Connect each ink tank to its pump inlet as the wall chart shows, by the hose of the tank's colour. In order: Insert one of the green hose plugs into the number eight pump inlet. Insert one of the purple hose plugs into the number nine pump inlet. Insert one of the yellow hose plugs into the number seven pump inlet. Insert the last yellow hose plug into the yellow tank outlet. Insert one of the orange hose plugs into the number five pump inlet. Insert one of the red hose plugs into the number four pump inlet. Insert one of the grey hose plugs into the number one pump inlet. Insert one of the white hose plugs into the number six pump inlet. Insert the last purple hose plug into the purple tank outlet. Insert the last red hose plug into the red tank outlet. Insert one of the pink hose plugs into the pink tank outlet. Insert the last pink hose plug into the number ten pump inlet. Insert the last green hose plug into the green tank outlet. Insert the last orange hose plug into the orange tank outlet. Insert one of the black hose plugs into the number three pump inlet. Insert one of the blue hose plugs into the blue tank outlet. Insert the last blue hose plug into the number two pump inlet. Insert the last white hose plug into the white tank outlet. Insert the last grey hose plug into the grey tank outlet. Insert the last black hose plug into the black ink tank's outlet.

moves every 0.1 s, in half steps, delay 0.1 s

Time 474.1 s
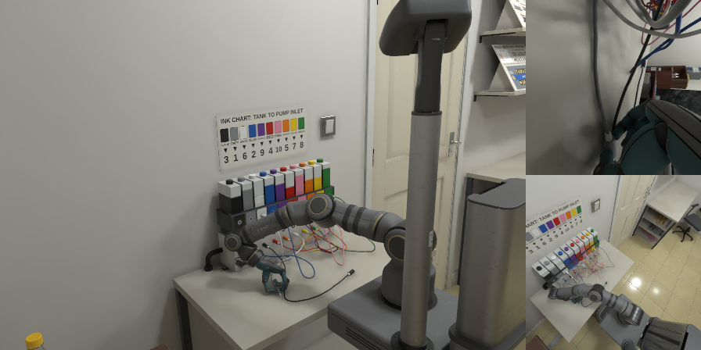C516 R499675526516578439596501527006t515526591i515552592m505536562e536606524

Ri501495500
Rt500502500i501495500
Rt500500499i500497499
Rt501507496i501492495m500500498
Rt502513493i503487492m500500497
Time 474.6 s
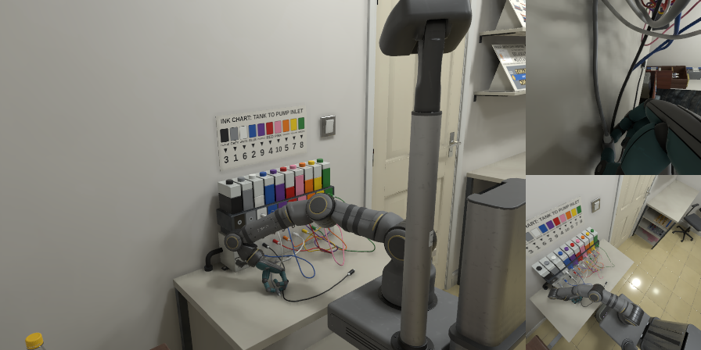C516 R499675526516578439596501527003t514527591i515548592m505536562e536606524

Rt502514493i503486492
Rm500500497
Rt502515492i503486491
Rm500500497
hold
